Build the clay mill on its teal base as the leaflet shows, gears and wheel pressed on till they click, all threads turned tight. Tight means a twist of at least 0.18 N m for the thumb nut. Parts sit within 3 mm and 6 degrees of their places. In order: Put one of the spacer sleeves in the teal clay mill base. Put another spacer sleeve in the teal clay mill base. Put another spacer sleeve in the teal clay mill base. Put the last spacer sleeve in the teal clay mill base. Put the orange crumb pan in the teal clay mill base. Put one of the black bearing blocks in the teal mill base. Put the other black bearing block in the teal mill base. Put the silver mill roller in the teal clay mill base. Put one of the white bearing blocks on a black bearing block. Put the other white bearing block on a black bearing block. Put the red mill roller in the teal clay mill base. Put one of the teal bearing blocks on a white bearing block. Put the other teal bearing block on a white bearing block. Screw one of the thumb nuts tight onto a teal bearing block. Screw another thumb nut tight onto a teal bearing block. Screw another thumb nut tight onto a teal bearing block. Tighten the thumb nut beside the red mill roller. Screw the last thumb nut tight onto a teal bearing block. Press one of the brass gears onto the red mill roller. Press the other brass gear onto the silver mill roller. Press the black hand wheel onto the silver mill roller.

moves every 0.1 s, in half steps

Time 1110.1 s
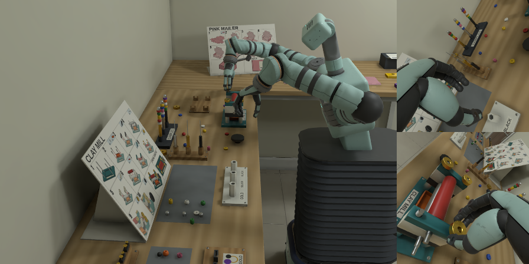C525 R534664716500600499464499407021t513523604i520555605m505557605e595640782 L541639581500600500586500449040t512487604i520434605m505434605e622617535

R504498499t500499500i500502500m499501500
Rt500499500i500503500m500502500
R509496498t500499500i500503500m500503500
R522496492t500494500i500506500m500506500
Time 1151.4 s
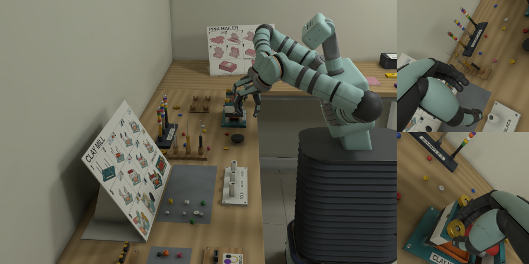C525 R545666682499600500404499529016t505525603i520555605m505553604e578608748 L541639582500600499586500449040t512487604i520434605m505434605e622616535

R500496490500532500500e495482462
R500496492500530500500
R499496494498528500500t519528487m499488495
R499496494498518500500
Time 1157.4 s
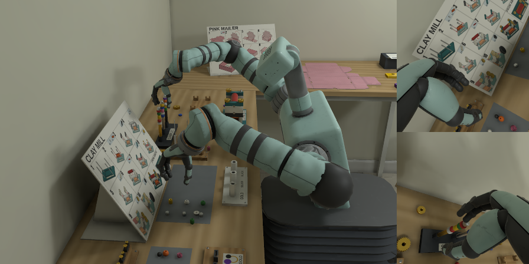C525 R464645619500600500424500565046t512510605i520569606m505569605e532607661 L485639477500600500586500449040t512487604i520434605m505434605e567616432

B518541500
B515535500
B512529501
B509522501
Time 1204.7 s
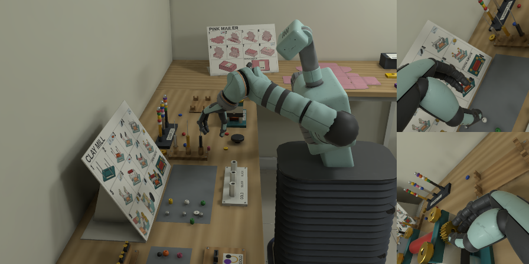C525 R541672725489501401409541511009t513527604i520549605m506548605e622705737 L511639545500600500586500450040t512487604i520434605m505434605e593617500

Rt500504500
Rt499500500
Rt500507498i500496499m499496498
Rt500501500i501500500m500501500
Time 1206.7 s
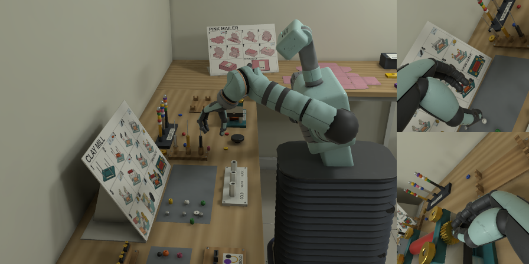C525 R541673723488501401409541512000t513536603i520545604m505545604e622707735 L511638546500600499586500450040t512487604i520434605m505434605e593616500

Rt501496501i500504501m500501501
Rt501499500i500501501m500499500
hold
Rt501500500i500501501
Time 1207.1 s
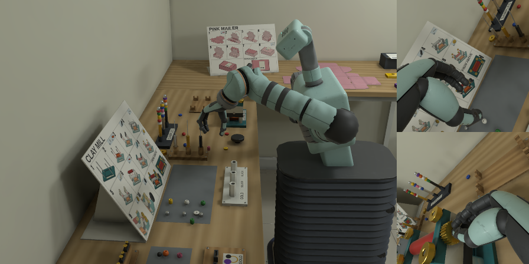C525 R541673723487500401409541512000t512536603i519544604m505544604e622707735 L511639546500600499586500450040t512487604i520434605m505434605e593616500

Ri500501501
hold
R501494474t501498500i500504501m500503501
R503494484t500488502i501513502m500512502
R504494499t500477502i503523502m500523502
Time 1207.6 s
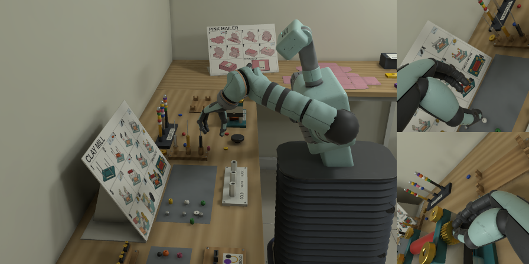C525 R541673723488501401409541511000t512535602i519546603m505548603e622706736 L511639545500600500586500450040t512487604i520434605m505434605e593616500

R505496517t501472502i501526502m500525502
R501482525506496503500t501471502i501524501m500521501e486484520
R494454521515490509500t500485500i499509500m500509500e469468537
R485432503520486514500t500496500i499502500m500502500e455456546
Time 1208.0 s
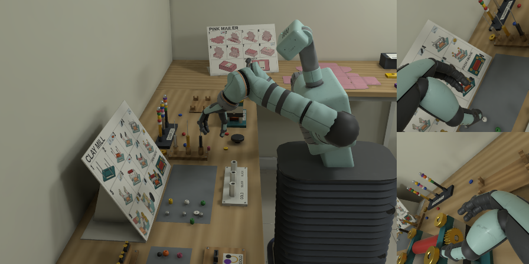C525 R540666727493508401407536509054t513506604i520572605m505572605e619702741 L512639545500600500586500450040t512487604i520434605m505434605e593617499

R478426478523484517500e445456543
R472426456525484517500t500502500e436458535
R468430445523484517500i500499500m500499500e432456528
R468436441523484517500t500501500e429456521
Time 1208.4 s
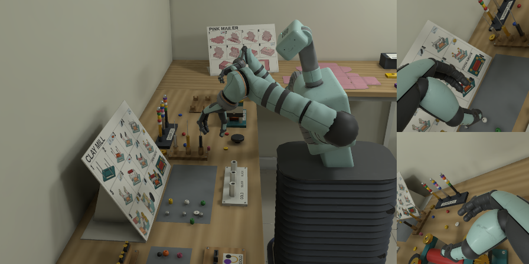C525 R534652717504526404403523502051t513507604i520571605m505571605e606692749 L511639545500600500586500450040t512487604i520434605m505434605e593617500

R467444437523484517500e426456515
R466450433523484517500e423456508
R464452430523484517500e422454504
R465456428523484517500e421454497
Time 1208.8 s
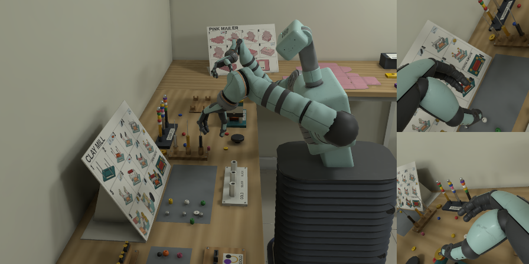C525 R526642703512545411401512493050t513508604i520571605m505571606e590681752 L511639545500600499586500450040t512487604i520434605m505434605e593617500

R463462426523484519500e421454489
R463466426523484519500e420454481
R463470424523484517500e419454475
R462474422523484517500e419456466
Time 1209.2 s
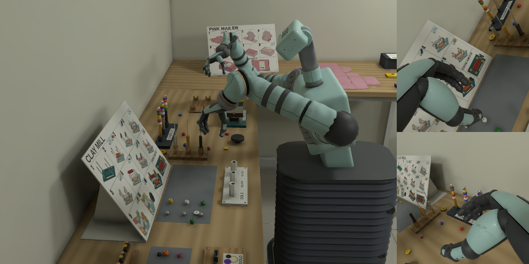C525 R517636687516562423402502481050t513508604i520571605m505571606e573670749 L511639545500600499586500450040t512487604i520434605m505434605e593617500

R462478420523482517500e419462456
R467482429521484516500e429468454
R474488442516488513500e445478459
R485492463510492510500
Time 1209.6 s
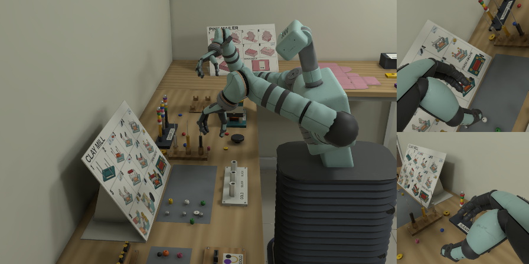C525 R510634673517574435405496470050t513508604i520571605m505571606e558662740 L511639545500600500586500450040t512487604i520434605m505434605e593617500

R495496483
hold
R502498502
hold
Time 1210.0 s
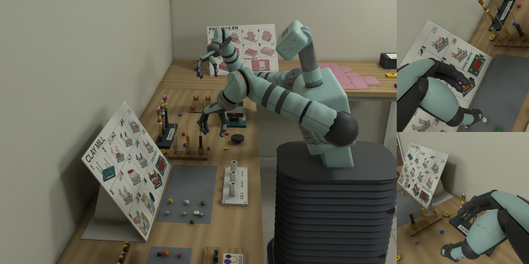C525 R510633672516575436405495469050t513508604i520571605m505571606e556662739 L511639545500600500586500450040t512487604i520434605m505434605e593617500

Re510488512
Re530462536
Re544442547
Re549432544
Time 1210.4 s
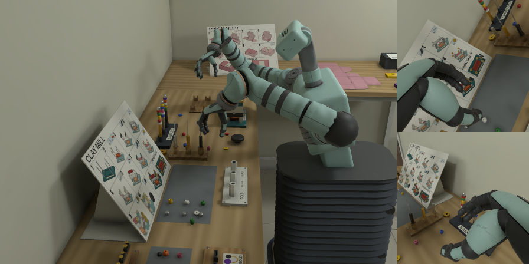C525 R509634672516575436405495469050t513508604i520571605m505571606e562654745 L511639545500600500586500450040t512487604i520434605m505434605e593617500

R504496501e546428535
Re542430526
Re541432520
Re537430511
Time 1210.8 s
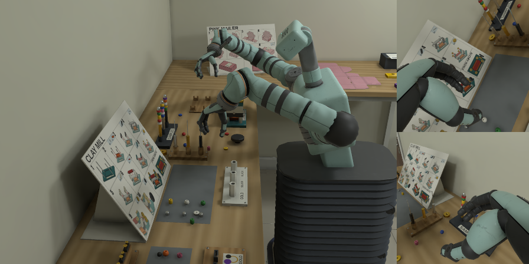C525 R509634672516575436405495470050t513508604i520571605m505571606e572638752 L511639545500600500586500450040t512487604i520434605m505434605e593617500

R502496502500500500500e529438506
Re518460501 Le496498501
hold
hold
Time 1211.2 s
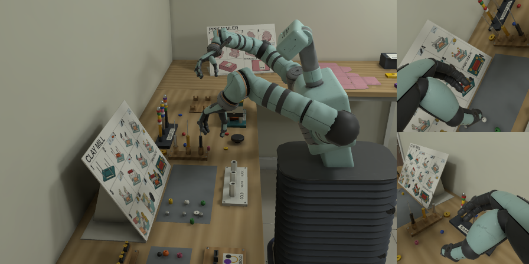C525 R510633672516575436405495470050t513508604i520571605m505571606e577629753 L512639545500600500586500450040t512487604i520434605m505434605e593616500

hold
hold
B501501500
B509505500
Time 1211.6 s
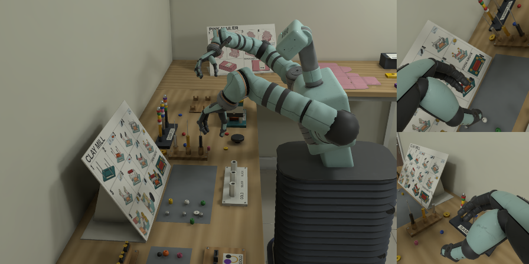C525 R510633672516575436405495470050t513508604i520571605m505571606e577629753 L511639545500600500586500450040t512487604i520434605m505434605e593616500

B523511500
R493502497 B536517499
B544521499
B544522500
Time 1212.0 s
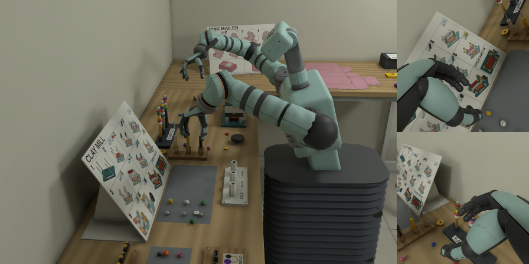C525 R492634666517575436405495470050t513508604i520571605m505571606e562629747 L493639539500600500586500449040t512487604i520434605m505434605e577616494

B538519500
B527514500
B513506500
hold
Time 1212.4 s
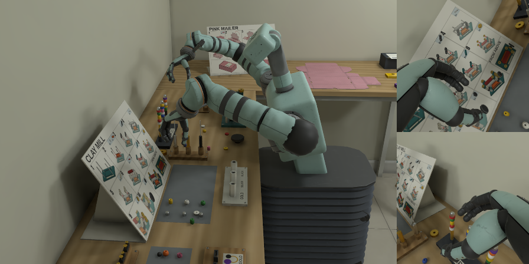C525 R482634661516575436405495470050t513508604i520571605m505571606e551629743 L483639534500600500586500449040t512487604i520434605m505434605e566616489

hold
hold
hold
hold
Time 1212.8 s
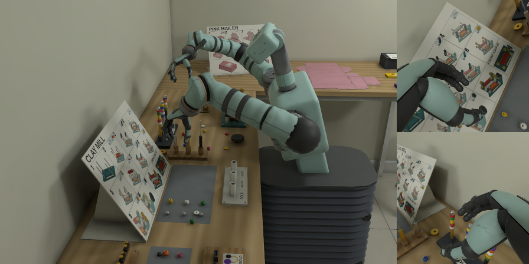C525 R482634662516575436405495470050t513508604i520571605m505571606e550629743 L484639535500600500586500449040t512487604i520434605m505434605e566616490

hold
hold
hold
hold
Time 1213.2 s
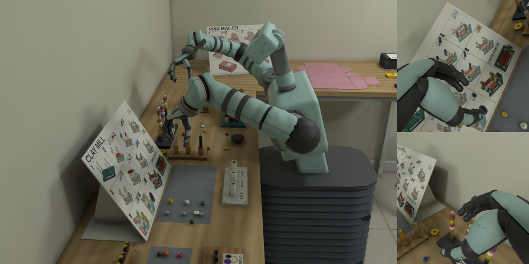C525 R483633662516575436405495470050t513508604i520571605m505571606e550629743 L484639535500600500586500449040t512487604i520434605m505434605e566616490

hold
Re502492498
Re509476498
Re509472496
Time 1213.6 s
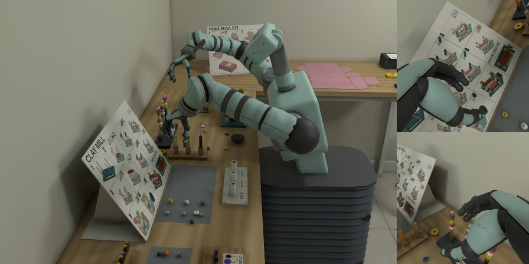C525 R482633662516575436405495470050t513508604i520571605m505571606e551627742 L484639535500600500586500449040t512487604i520434605m505434605e566616490

Re509472496
hold
Re503486496
hold
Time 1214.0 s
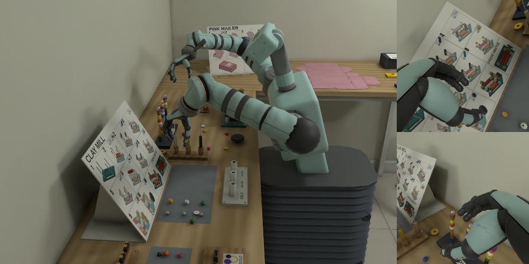C525 R483634662516575436405495470050t513508604i520571605m505571606e554622742 L484639535500600500586500449040t512487604i520434605m505434605e566616490

hold
hold
hold
R508508481507494505500
R510520459514490511500
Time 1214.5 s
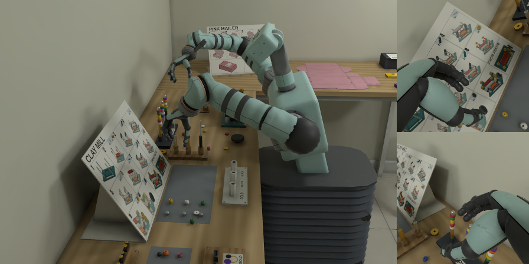C525 R483634661516577438405494468050t513508604i520571605m505571606e553622742 L484639535500600500586500449040t512487604i520434605m505434605e566616490

R502532443520486514500
R492540435526484515500
R484542432527482517500
R482542434525482519500
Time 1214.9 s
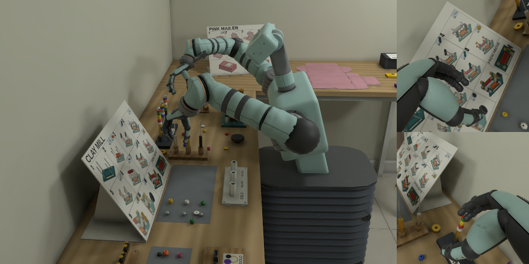C525 R481644648514588455411491455050t513508604i520571605m505571606e541622735 L484639535500600500586500449040t512487604i520434605m505434605e566616490

R478542435525482519500
R475544436525482517500
R473544440525482517500
R470546442525484519500
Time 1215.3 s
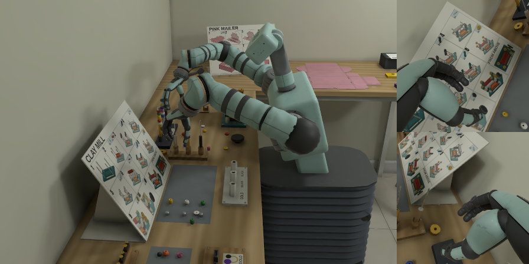C525 R475654634507596474420490441050t513508604i520571605m505571606e527623724 L484639535500600500586500449040t512487604i520434605m505434605e566616490

R468548445525484519500
R467550449527482519500
R466554455525482519500
R469560462525482519500
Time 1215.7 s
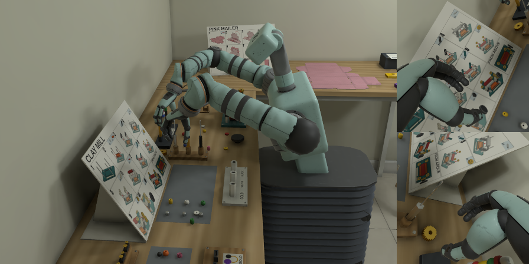C525 R467666623496600494430493429050t513508604i520571605m505571606e516626710 L484639535500600500586500449040t512487604i520434605m505434605e566616490

R473568471525482519500
R479570480525484517500
R487562492522488514500
R496546497514490511500
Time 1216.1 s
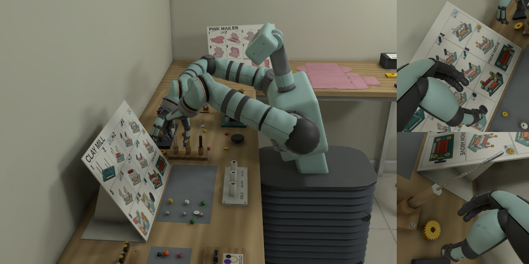C525 R461681618484598511439499420050t513508604i520571605m505571606e510632700 L484639535500600500586500449040t512487604i520434605m505434605e566616490

R502522500507494507500
R504504503
hold
hold
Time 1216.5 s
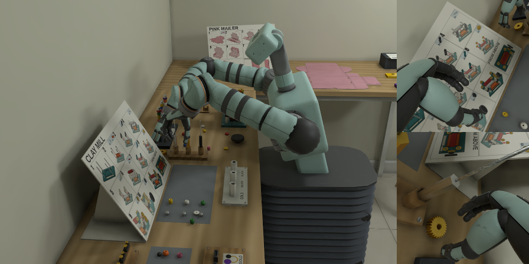C525 R461684618480597514442500419050t513508604i520571605m505571606e510634700 L484639535500600500586500449040t512487604i520434605m505434605e566616490

R511518496t500503500i500497500m500497500e497506493
R518536491t500505500i500495500m500495500
R514534492t500501500i500499500m500499500
R506524499t500509499i500496500m500496499
